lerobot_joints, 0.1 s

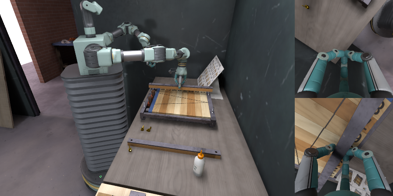R joints 90 6 -106 47 -110 99 126, 629 -81 137, -5 -5 -100, 44 90 -7, 19, tips 0 -32 147, 8 9 142, -2 8 146. L joints 111 46 -115 122 -121 83 -90, 479 213 219, 25 -1 -97, -77 -60 -19, 0, tips 0 8 143, 6 -2 142, -5 -2 143. Torso joints 432. Base. Camera 156 -1166 663, 17 86 -48, 98 -21 -3
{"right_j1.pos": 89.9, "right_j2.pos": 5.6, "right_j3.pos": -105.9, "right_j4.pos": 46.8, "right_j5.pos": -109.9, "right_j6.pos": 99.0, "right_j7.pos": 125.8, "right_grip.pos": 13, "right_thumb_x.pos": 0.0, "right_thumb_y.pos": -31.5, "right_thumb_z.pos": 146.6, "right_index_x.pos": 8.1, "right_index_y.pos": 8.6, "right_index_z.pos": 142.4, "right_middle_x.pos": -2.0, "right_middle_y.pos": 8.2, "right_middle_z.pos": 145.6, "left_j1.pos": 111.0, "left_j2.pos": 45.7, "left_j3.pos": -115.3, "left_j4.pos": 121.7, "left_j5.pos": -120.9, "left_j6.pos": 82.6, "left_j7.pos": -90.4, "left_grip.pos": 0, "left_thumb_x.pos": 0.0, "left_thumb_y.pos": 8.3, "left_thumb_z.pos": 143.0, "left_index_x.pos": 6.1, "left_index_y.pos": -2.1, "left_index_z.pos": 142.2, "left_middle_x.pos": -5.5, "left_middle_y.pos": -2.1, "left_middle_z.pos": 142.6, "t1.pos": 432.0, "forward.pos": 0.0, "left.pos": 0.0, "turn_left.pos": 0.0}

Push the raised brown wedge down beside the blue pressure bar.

{"right_j1.pos": 88.4, "right_j2.pos": 5.0, "right_j3.pos": -105.8, "right_j4.pos": 45.0, "right_j5.pos": -109.8, "right_j6.pos": 98.1, "right_j7.pos": 125.1, "right_grip.pos": 2, "right_thumb_x.pos": 0.0, "right_thumb_y.pos": -5.7, "right_thumb_z.pos": 135.6, "right_index_x.pos": -8.4, "right_index_y.pos": -5.1, "right_index_z.pos": 129.4, "right_middle_x.pos": 19.1, "right_middle_y.pos": -13.7, "right_middle_z.pos": 123.6, "left_j1.pos": 111.0, "left_j2.pos": 45.7, "left_j3.pos": -115.3, "left_j4.pos": 121.8, "left_j5.pos": -120.9, "left_j6.pos": 82.6, "left_j7.pos": -90.4, "left_grip.pos": 5, "left_thumb_x.pos": 0.0, "left_thumb_y.pos": -4.7, "left_thumb_z.pos": 135.0, "left_index_x.pos": -9.9, "left_index_y.pos": 6.9, "left_index_z.pos": 130.2, "left_middle_x.pos": 11.5, "left_middle_y.pos": 6.9, "left_middle_z.pos": 129.6, "t1.pos": 432.2, "forward.pos": 0.0, "left.pos": -0.2, "turn_left.pos": 0.0}
